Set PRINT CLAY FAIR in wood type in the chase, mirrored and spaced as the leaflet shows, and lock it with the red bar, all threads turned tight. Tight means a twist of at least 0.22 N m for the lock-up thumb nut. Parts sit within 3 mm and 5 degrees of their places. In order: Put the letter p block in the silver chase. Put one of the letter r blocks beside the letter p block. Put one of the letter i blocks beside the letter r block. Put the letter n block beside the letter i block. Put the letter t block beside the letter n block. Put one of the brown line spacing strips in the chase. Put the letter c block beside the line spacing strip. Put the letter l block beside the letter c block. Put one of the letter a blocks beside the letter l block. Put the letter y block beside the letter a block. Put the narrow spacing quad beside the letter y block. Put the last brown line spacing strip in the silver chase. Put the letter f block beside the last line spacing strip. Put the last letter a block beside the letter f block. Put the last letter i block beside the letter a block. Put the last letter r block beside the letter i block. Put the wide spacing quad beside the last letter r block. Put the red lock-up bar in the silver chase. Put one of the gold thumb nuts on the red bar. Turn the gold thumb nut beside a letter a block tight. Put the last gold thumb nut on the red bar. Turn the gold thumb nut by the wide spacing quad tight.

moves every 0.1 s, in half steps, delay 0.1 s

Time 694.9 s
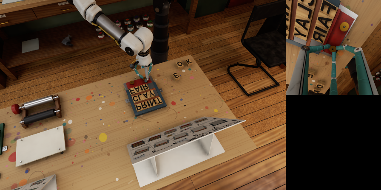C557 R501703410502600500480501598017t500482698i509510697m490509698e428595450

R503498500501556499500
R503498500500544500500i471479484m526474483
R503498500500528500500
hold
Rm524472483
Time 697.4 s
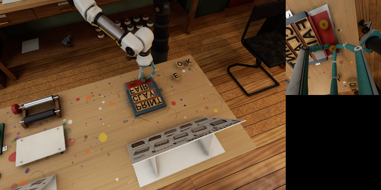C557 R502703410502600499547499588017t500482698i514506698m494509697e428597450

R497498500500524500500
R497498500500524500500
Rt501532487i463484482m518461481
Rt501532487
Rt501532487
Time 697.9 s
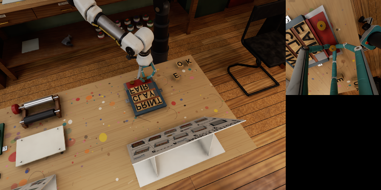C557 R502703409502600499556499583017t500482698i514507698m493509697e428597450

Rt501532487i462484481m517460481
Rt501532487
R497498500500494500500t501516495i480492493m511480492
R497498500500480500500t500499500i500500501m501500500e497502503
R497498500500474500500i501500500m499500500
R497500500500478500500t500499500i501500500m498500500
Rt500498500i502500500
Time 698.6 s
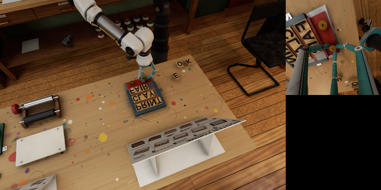C557 R502703409502600500547499588022t500480698i515509698m491512698e428597451

Rt500497500i503500500m498500499
Rt500497500
Rt500497500i504500500m498499499
Rm499499500
Rm500499500
Ri502500501
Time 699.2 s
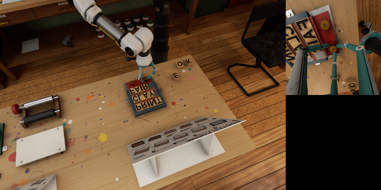C557 R502703409502600500545499589027t500476698i518508698m489512697e428597451

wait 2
R501484501
R501468501m501499500
R500440500t500501500e485500519
R496418496t500498500i503503500m495502501
R488406489t500491501i509507501m485506502
R480404478500500503500t500485501i513510501m480508502
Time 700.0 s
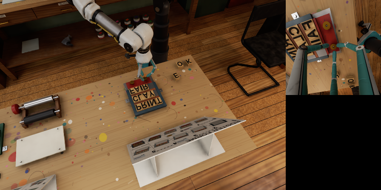C557 R501692408503600499545500589037t500472698i523512699m483514698e426596454

R472400468t500482501i516510501m479509501e492494514
R468400461502500504500t500483500i516510500m482508500
R469410465t500488500i512507500m487506500
R475430474
R487456485
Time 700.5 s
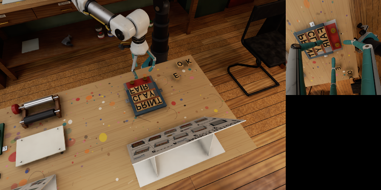C557 R495674401501600500545500589088t500449699i544525700m457525699e424594457

R494476494
R499490499
hold
hold
hold
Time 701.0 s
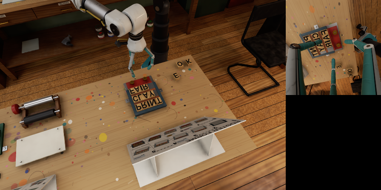C557 R494671400501600500545500589089t500448699i544525700m456525699e424594457

hold
hold
hold
hold
hold
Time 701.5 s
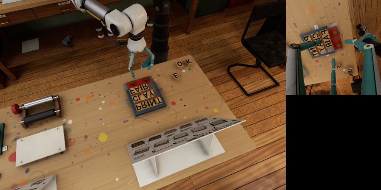C557 R494671400501600500545500589089t500448699i544525700m456525699e424594457

hold
hold
hold
hold
hold
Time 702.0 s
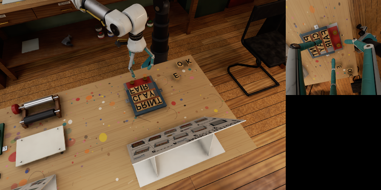C557 R494671400501600500545500589089t500448699i544525700m456525699e424594457

done
